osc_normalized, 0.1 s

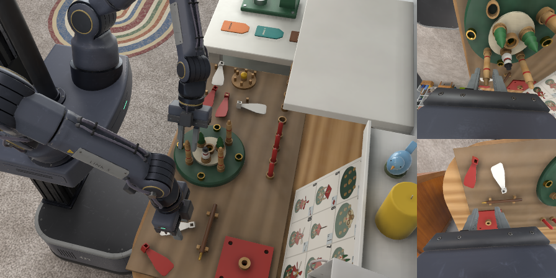R 474 -311 156, 14 0 -99, 0 100 0, 37. L 412 -52 113, 0 -47 -89, 100 0 1, 28. Base. Camera 672 -711 1106, -17 56 -81, 97 25 -3

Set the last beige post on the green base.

[0.000, 0.000, 0.000, 0.000, 0.000, 0.000, 0.32, 0.007, 0.007, 0.080, 0.000, 0.000, 0.000, 0.49, 0.000, 0.000, 0.000]
